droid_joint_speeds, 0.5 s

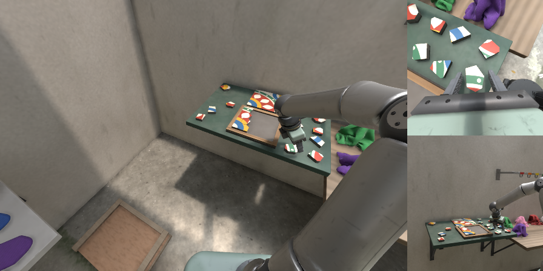R joints 50 29 48 108 -61 62 113, 516 -215 47, 5 -50 -86, -99 -10 0, 61. Torso joints 369. Camera 14 154 564, 72 4 -70, 5 -100 0

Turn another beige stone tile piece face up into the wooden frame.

[-0.03, 0.09, -0.02, 0.03, -0.11, -0.03, 0.12, 0.45, 0.000]
